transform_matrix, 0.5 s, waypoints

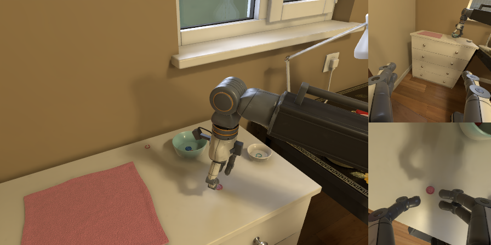R 442 -752 36, 2 -6 -100, -83 -55 1, 31, tips 0 -25 129, 12 24 131, -12 24 131. L 592 27 82, 20 -94 -27, -97 -23 9, 126, tips 0 75 145, 12 -74 147, -12 -74 147. Camera 727 -340 515, -36 -77 -52, -89 44 -4
right matrix: 0.551 -0.834 0.024 0.442 -0.832 -0.551 -0.055 -0.752 0.059 0.011 -0.998 0.036; gripper: 0.031; thumb: 0.000 -0.025 0.129; index: 0.012 0.024 0.131; middle: -0.012 0.024 0.131
left matrix: 0.147 -0.968 0.201 0.592 -0.246 -0.233 -0.941 0.027 0.958 0.089 -0.273 0.082; gripper: 0.126; thumb: 0.000 0.075 0.145; index: 0.012 -0.074 0.147; middle: -0.012 -0.074 0.147

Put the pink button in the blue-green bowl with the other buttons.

right matrix: 0.551 -0.835 0.018 0.441 -0.833 -0.551 -0.049 -0.756 0.051 0.012 -0.999 -0.003; gripper: 0.032; thumb: 0.000 -0.024 0.129; index: 0.012 0.024 0.130
left matrix: 0.146 -0.968 0.202 0.592 -0.246 -0.233 -0.941 0.027 0.958 0.088 -0.273 0.082
